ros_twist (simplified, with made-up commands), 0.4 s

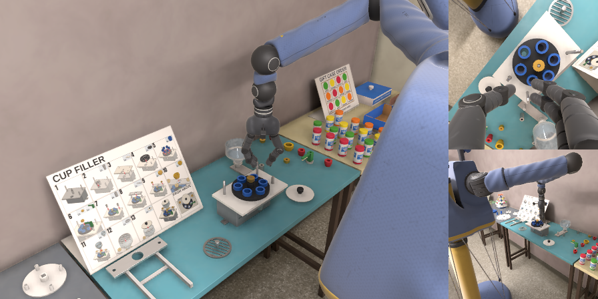R 642 -207 203, 0 0 -100, 78 62 0, 28, tips 0 -26 177, 15 24 178, -15 25 178. Base. Camera -128 696 961, 62 -59 -52, -69 -72 -1

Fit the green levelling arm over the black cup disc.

twist: {linear: {x: 0.017, y: -0.129, z: 0.010}, angular: {x: 0.01, y: -0.01, z: 0.70}}
gripper: {position: 0.029}
thumb: {thumb_x: 0.000, thumb_y: 0.000, thumb_z: 0.000}
index: {index_x: 0.000, index_y: 0.000, index_z: 0.000}
middle: {middle_x: 0.000, middle_y: 0.000, middle_z: 0.000}
cmd_vel: {linear: {x: 0.000, y: 0.000}, angular: {z: 0.000}}
